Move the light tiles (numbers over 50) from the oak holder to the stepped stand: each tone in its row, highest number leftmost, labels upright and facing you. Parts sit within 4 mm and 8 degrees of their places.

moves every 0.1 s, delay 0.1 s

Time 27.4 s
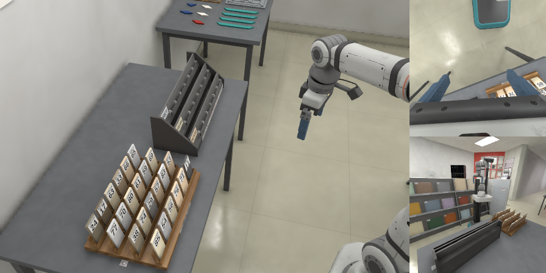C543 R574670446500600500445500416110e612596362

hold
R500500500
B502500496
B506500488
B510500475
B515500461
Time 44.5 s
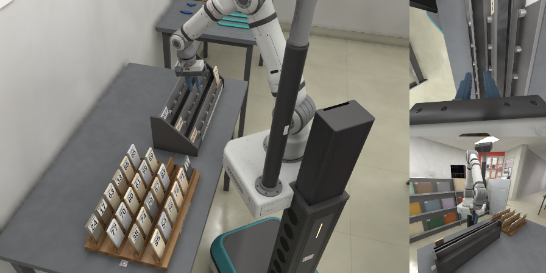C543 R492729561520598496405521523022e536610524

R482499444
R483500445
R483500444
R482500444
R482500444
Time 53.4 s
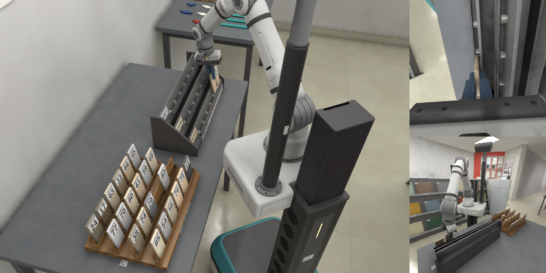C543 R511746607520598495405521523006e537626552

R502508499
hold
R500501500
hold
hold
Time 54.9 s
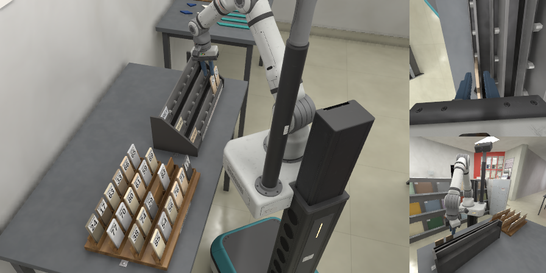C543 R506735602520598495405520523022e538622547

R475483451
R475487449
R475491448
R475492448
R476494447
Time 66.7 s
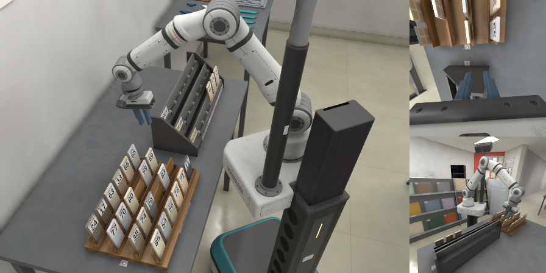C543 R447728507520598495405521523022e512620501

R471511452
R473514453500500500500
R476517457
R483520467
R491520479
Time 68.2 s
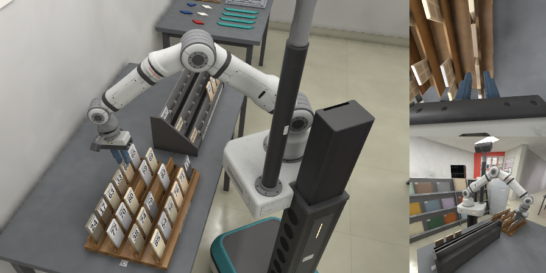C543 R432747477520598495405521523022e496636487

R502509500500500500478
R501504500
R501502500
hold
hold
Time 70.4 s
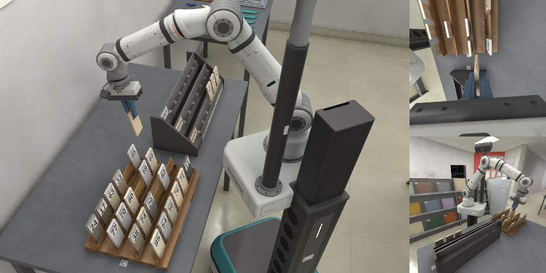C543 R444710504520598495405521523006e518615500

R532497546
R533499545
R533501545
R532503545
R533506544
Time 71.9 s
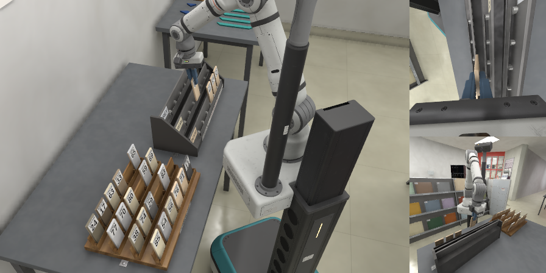C543 R493724569520598495405520523006e538610525

R516520516
R508512506
hold
R500499500
hold
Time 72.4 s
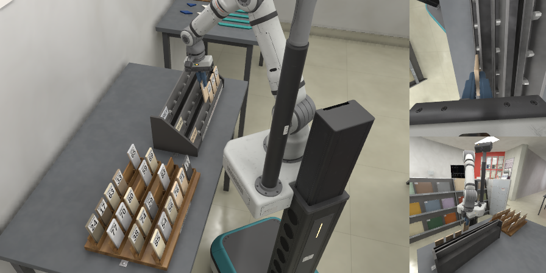C543 R501732576520598495405521523006e538612531

hold
hold
R502509499500499500500
R504519499
R505527500
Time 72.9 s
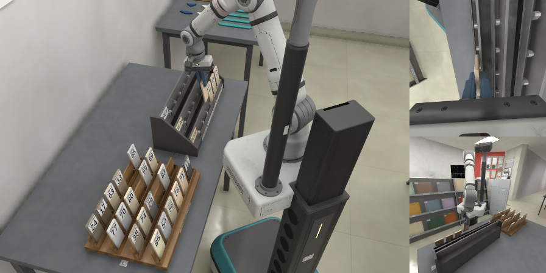C543 R501733576520598495405520523006e538613531

R505528500
R504525499
R502519498
R501512499
R502508499
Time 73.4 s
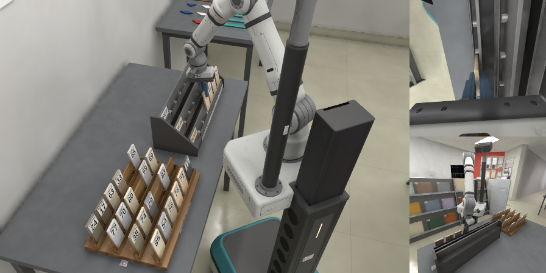C543 R503746576520598495405521523006e534618536

hold
hold
hold
R500499500500500500516
R499498500
R499497500
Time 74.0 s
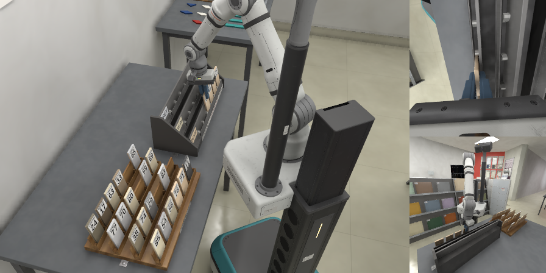C543 R503748576520598495405521523006e533618537

R499495500
R498487500
R495478499
R493473492
R491474482
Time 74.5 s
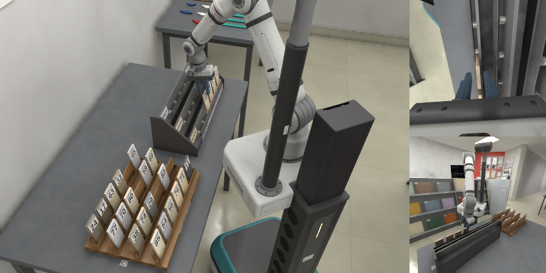C543 R502742575520598495405520523022e535616535

R489477467
R488482454
R488487446
R488492445
R489495445
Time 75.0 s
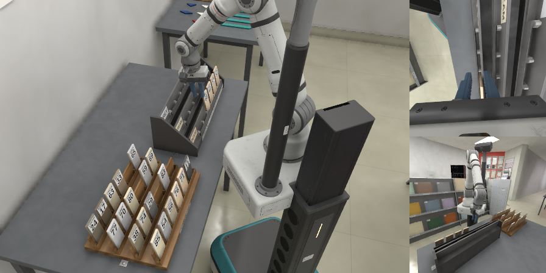C543 R496732555520598496405521523022e538609522

R489497444
R489498443
R490500443
R490501444
R489501444499501500500
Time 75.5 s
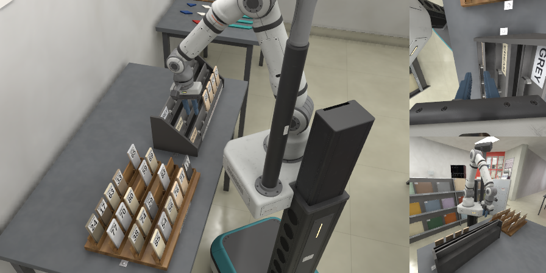C543 R490731523520598496405521523022e538605506

R489501444
R490501443
R490502443
R490503443
R490504444
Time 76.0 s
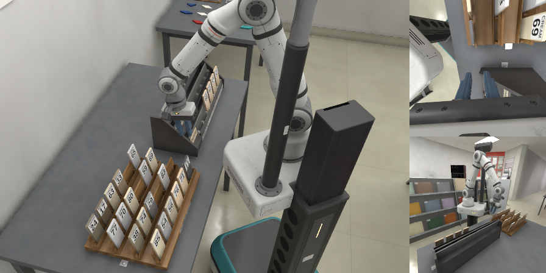C543 R485732494520598496405521523022e535605494

R490506444
R491509445
R493513449
R496517461
R498517474
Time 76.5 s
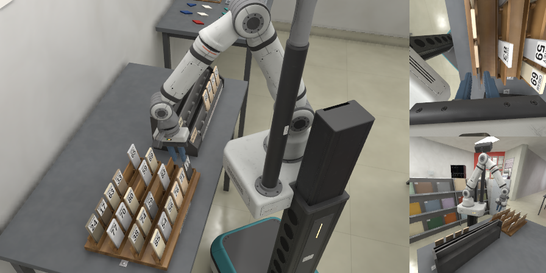C543 R482737468521598496405521523022e529609483

R499512488
hold
hold
hold
R502508499
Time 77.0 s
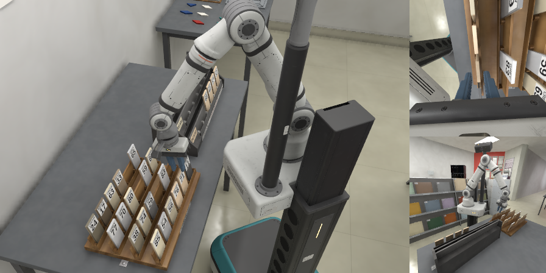C543 R481740465520598495405521523022e526611481

R504517498
R505522498
R504521499
R503515500
R502509500500500500478
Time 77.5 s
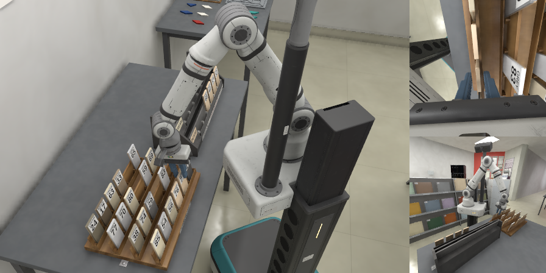C543 R483749465521598495405521523022e521614480

R501504500
hold
R500501500
hold
hold
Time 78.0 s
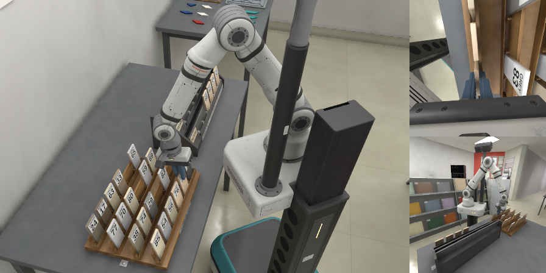C543 R483750465521598495405521523006e520615479

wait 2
R498489500
R496475501
R494459502
R493449503
R492446506
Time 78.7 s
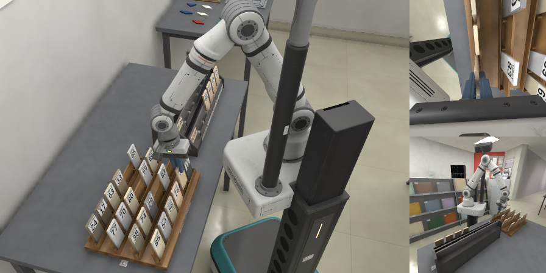C543 R481736465520598495405521523006e529609482

R493449511
R496457522
R500467534
R504479547
R507488554
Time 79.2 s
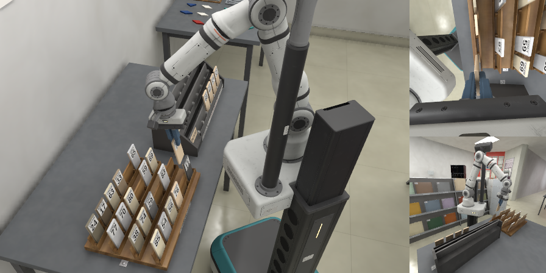C543 R480716476520598495405521523006e540603487

R509497557
R510503558
R511508558
R511510558
R512511558
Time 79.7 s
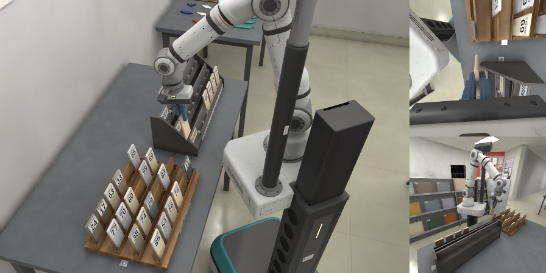C543 R485716505520598494405521523006e545602497

R512511558
R512510558
R511509558
R511510557
R511512557
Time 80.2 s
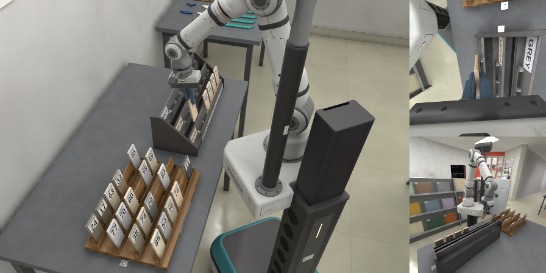C543 R491721535520598494405521523006e543603507

R512515555501499500500
R512518551
R510521538
R508521524
R504514511
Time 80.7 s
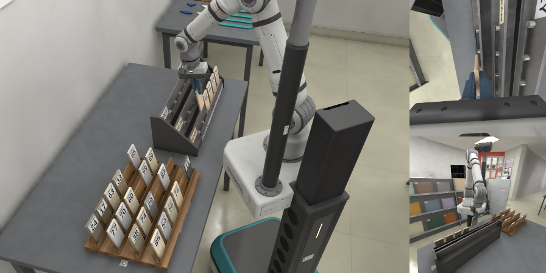C543 R497731560520598495405521523006e538609522

hold
hold
hold
hold
hold
R502509499
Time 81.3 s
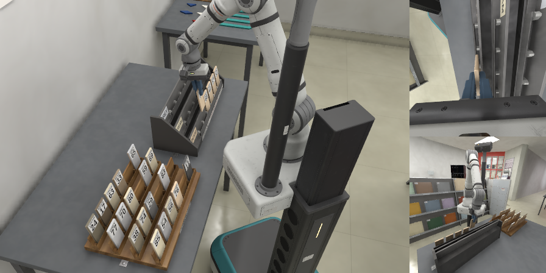C543 R497732561520598495405521523006e538610523

R503518499
R504526499
R504528499
R504525498
R503519499
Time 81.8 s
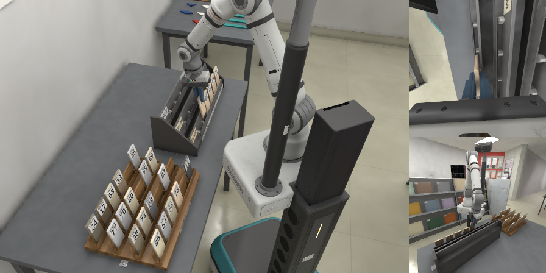C543 R499742560520598495405521523006e533613527

R502512500
R502508500
hold
R500501499
hold
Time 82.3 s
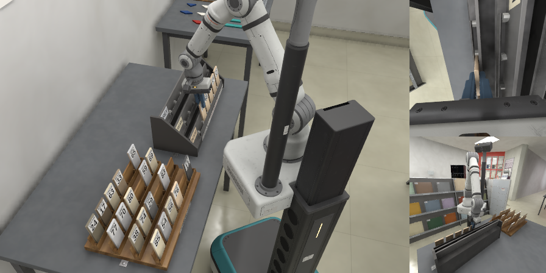C543 R500748560520598495405521523006e531616529

hold
R500499500500500500516
R500498500
R500497500
R499495500
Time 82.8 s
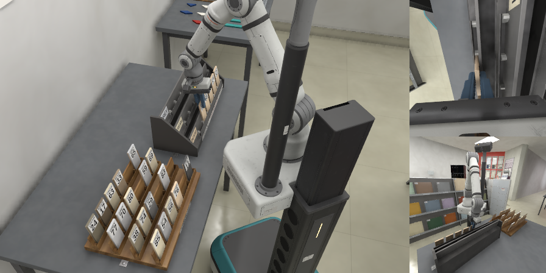C543 R499748560520598495405521523013e531615529

R497487501
R495479499
R493474491
R491474481
R489477467
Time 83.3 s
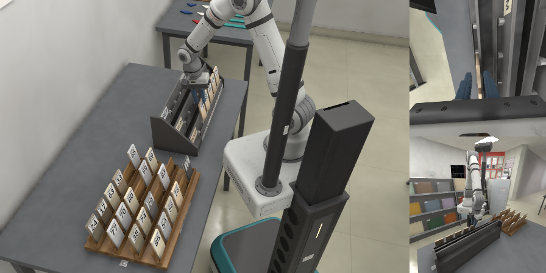C543 R497739558520598495405521523022e535611523

R488482455
R488488447
R488492445
R489496444
R489498444
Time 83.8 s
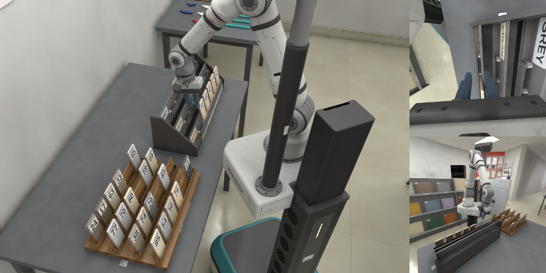C543 R492732536520598496405521523022e537607512

R490499443
R490499444
R490500443
R489501443
R489501443499501500500
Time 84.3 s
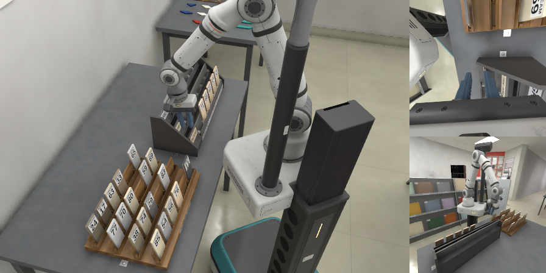C543 R486731508520598496405521523022e536605499

R490501444
R490502444
R490503444
R490505443
R490506443
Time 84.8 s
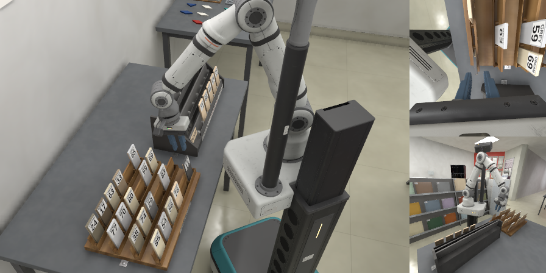C543 R481732479521598496405521523022e532607488

R491509445
R493513449
R496517461
R498517474
R499511488
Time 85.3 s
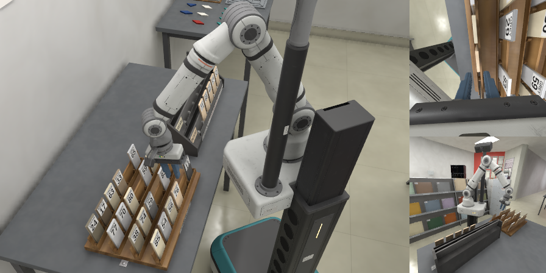C543 R478738451521598496405521523022e524613474

R500505497
hold
hold
R501508499
R503517499
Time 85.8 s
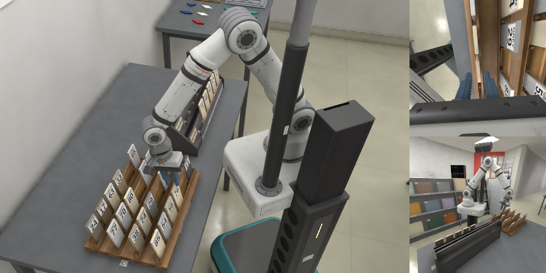C543 R477740450520598495405521523022e523614473

R504522499
R504521499
R503515499
R502509500500500501478
R501504500
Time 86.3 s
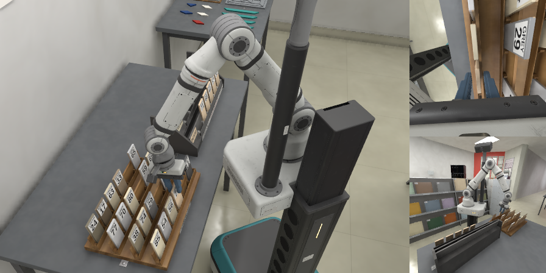C543 R479749449521598495405521524022e519617471

R501502500
hold
hold
hold
hold
R498488501
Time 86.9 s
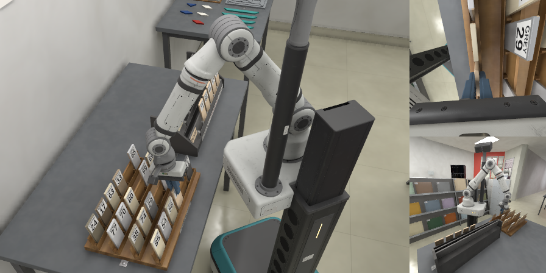C543 R479750449520598495405520524006e519618471

R496475501
R494462504
R494456508
R496456519
R499461532500500499500
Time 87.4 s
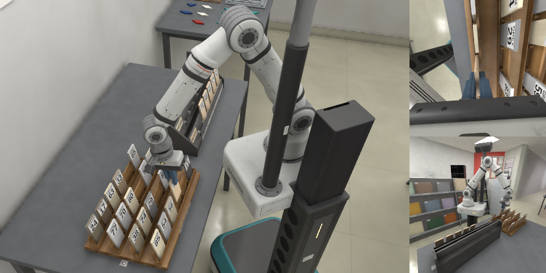C543 R477737451520598495405520524006e526612475

R503470545
R505478553
R507486557
R508491559
R509496559
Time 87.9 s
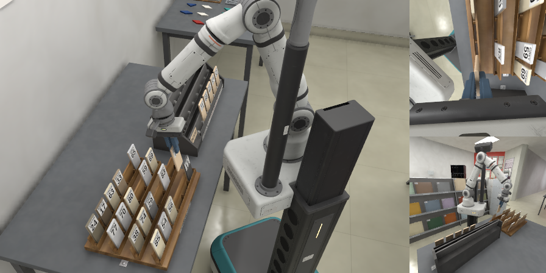C543 R479722476520598494405521523006e538604489

R510499559
R510501559
R510502559
R511504560
R511505559
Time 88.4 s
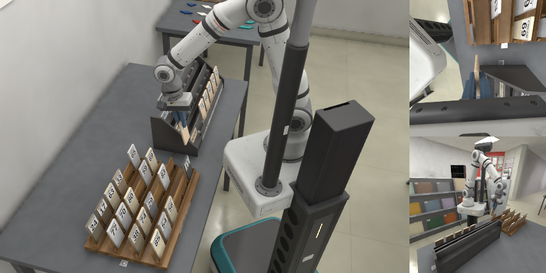C543 R484721503520598494405521524006e541603497

R511506559501499500500
R510508559
R511512557
R512515553
R510519540
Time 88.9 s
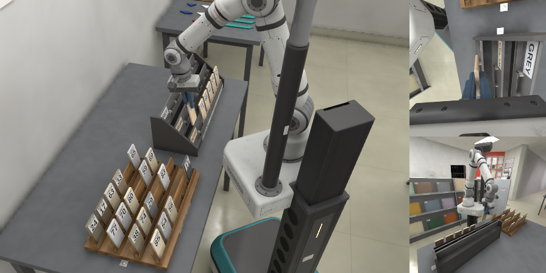C543 R490725533520598494405521523006e540605509

R508520525
R504513511
R501505503
R500500500
hold
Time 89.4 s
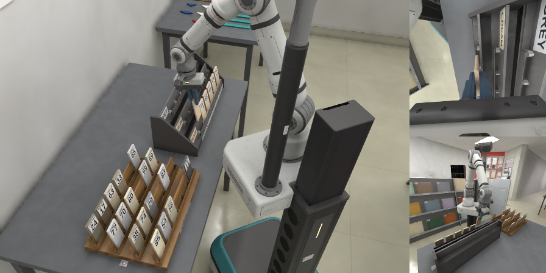C543 R493732545520598495405521523006e537608516

R500501500
R501509500
R503519499
R505526499
R505528499
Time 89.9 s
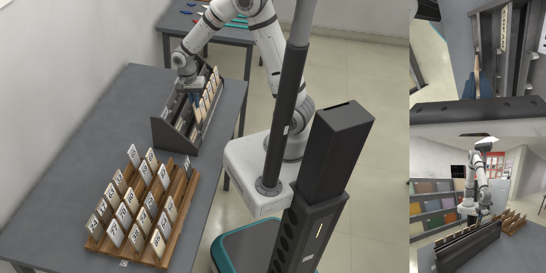C543 R494739545520598495405521523006e534610518

R504525499
R502519499
R502513499
R502508499
hold
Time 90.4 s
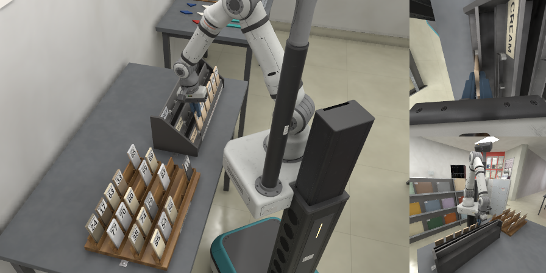C543 R496748545520598495405521523006e529613521

hold
R500500500500500500516
R500499500
R499497500
R499494500
R497487500
